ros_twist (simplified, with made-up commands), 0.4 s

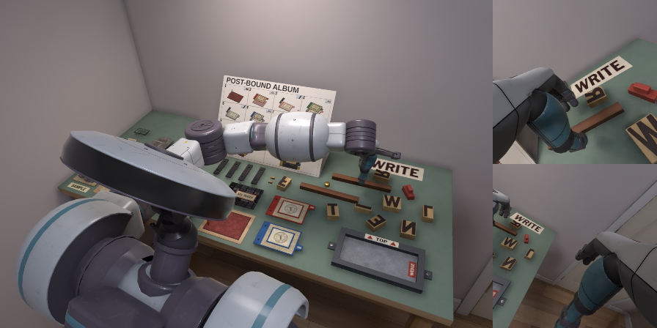R 604 -558 301, 0 0 -100, 100 0 0, 119, tips 21 -14 152, 30 130 154, 6 130 155. L 839 -189 57, 5 0 -100, -99 -10 -5, 57, tips 22 -19 153, 30 -97 155, 6 -97 155. Camera -74 -317 817, 65 42 -64, 50 -86 -6

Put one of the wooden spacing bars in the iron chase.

right_twist: {linear: {x: 0.000, y: 0.000, z: 0.000}, angular: {x: 0.00, y: 0.00, z: 0.00}}
right_gripper: {position: 0.119}
right_thumb: {thumb_x: 0.000, thumb_y: 0.000, thumb_z: 0.000}
right_index: {index_x: 0.000, index_y: 0.000, index_z: 0.000}
right_middle: {middle_x: 0.000, middle_y: 0.000, middle_z: 0.000}
left_twist: {linear: {x: 0.001, y: 0.000, z: -0.064}, angular: {x: -0.01, y: 0.10, z: 0.00}}
left_gripper: {position: 0.044}
left_thumb: {thumb_x: 0.000, thumb_y: -0.014, thumb_z: 0.000}
left_index: {index_x: 0.000, index_y: 0.019, index_z: 0.000}
left_middle: {middle_x: 0.000, middle_y: 0.018, middle_z: 0.000}
